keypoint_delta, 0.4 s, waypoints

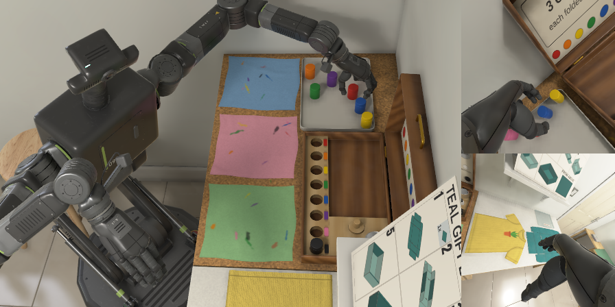R -273 1072 628, 0 100 0, 77 0 -64, 96, tips 15 -12 123, 21 106 124, 4 106 125, -13 107 122, -28 104 102. L 271 1328 1322, -1 100 0, -98 -1 20, 50, tips 15 -15 124, 24 -79 125, 7 -79 125, -10 -40 66, -22 -39 59. Base. Camera 1433, -6 77 64, 100 8 0

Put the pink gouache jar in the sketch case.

R500500500 L552513664496499493507499506t500501500i500500500m500500500r500500500l500500500 B500500500
